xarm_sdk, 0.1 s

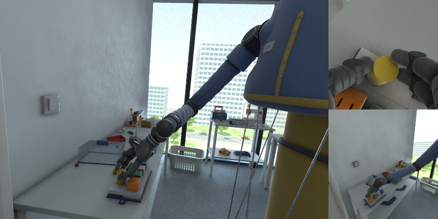R 762 -55 91, 65 -6 -76, 14 -97 20, 28, tips 0 -26 177, 15 20 176, -15 30 179. Base. Camera 700 582 464, -16 -98 -15, -99 15 7
arm.set_servo_cartesian([761.9, -55.1, 90.8, 164.9, -38.5, 17.8])
arm.set_gripper_position(156)
arm.move_thumb(0.0, -25.8, 176.6)
arm.move_index(15.2, 19.7, 176.5)
arm.move_middle(-15.2, 29.7, 178.8)
base.move(0.0, 0.0, 0.0)

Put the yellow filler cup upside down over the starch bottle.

arm.set_servo_cartesian([762.0, -55.2, 90.4, 165.0, -38.5, 17.8])
arm.set_gripper_position(191)
arm.move_thumb(0.0, -29.3, 176.1)
arm.move_index(15.2, 24.3, 176.5)
arm.move_middle(-15.2, 33.1, 178.2)
